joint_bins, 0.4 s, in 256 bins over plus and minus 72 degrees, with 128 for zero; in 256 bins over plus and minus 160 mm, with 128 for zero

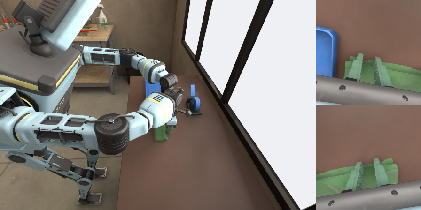R joints 113 12 -95 62 -90 84 -130, 612 -80 23, -1 0 -100, -1 -100 0, 24. L joints 112 10 -93 59 88 -85 50, 615 66 22, -1 0 -100, 0 -100 0, 24. Torso joints 401. Base. Camera 499 -587 634, 8 75 -65, 100 -8 3

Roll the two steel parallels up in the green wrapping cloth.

126 128 127 128 127 126 128 55 128 128 124 128 130 132 129 54 128 128 128 128
